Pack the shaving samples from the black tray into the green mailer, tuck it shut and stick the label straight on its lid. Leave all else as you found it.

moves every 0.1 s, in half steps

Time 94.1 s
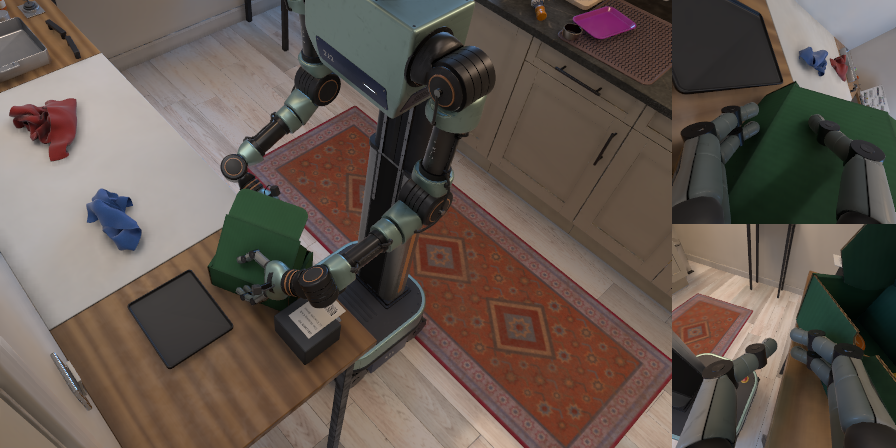C553 R486809477567546441445477420014t500484645i512515646m488515647e503747561 L460793436424550541490429569055t500536646i512464647m488464647e566747465

R501500502
Lt500500499
hold
Lt500501499
R503500501
R499500492 L504500505
R495502485 L502500506
R496502489500502500500 L497500505500504500500
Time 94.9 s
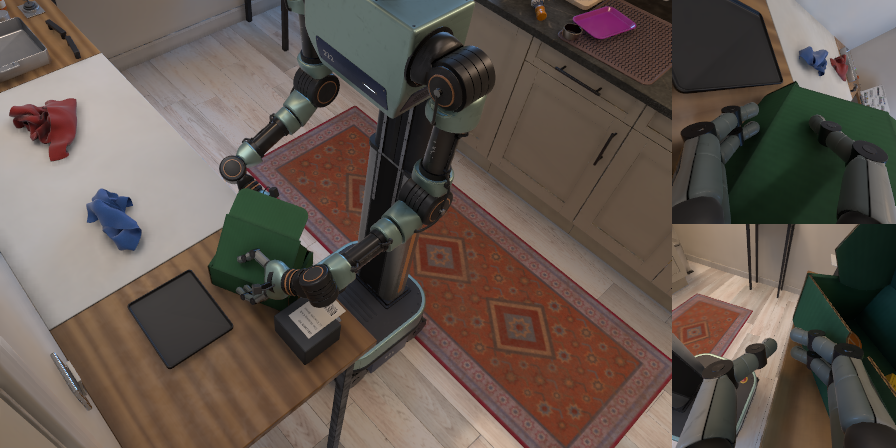C553 R486809476567545441445477420014t500484645i512515646m488515647e502747559 L460793436424551541490429570056t500537645i512464647m488464647e566747465

R501500496500504500500 L493500504498508501500
R503500497500506500500m500501500 L485502507498514501500
R503500495500510500500 L478502510500520500500t500500501
R502500493500512500500 L472502511500524500500
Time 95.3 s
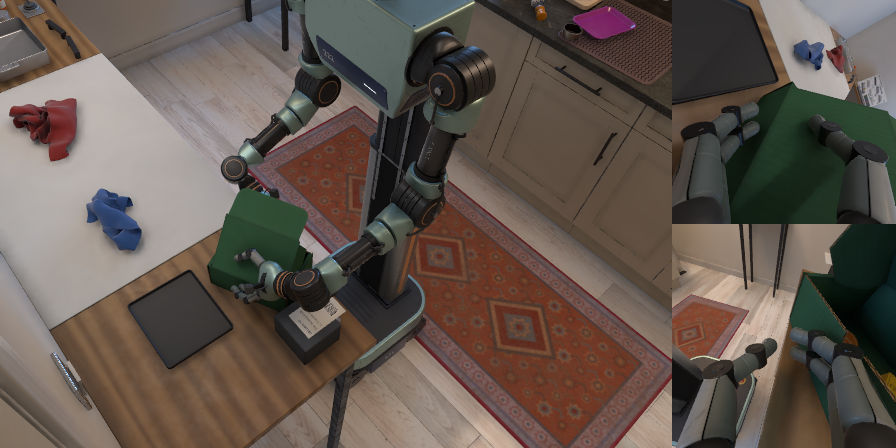C553 R486809474564546438441477423013t500484645i512515646m488514647e504747560 L456793437429550549498429570055t500537645i512464647m488464647e560746461

R502500493500512500500m500502500 L471502514500524500500t500501501
R502502493500512500500 L470502518500526500500
R502502493500512500500 L471500520497528499500
R502500493500512500500m500503500 L473500522497526499500
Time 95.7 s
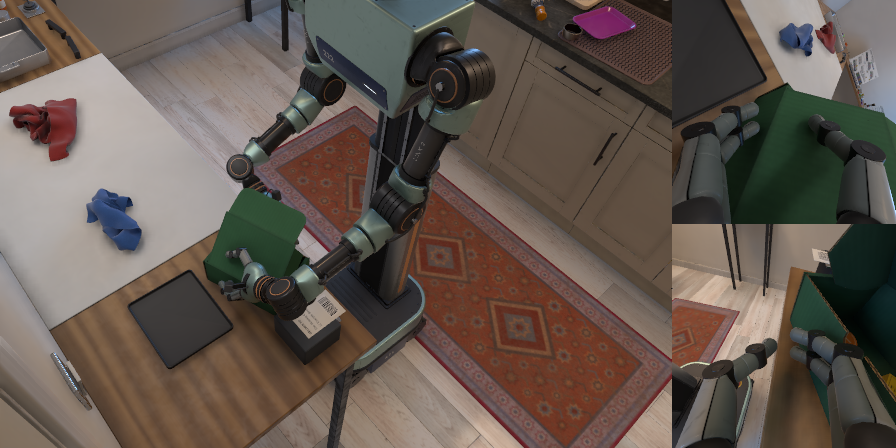C553 R485809472558546433435477428014t500484645i512515646m488514646e508746561 L451793440437550560510428569055t500536646i512464647m488464647e548743455

R503500495500510500500 L476500523500526500500
R501500496498510501500 L482500523500522500500
R501500496498508501500 L485498520498518501500t500502500
R501500497500506500500 L491498518498514501500
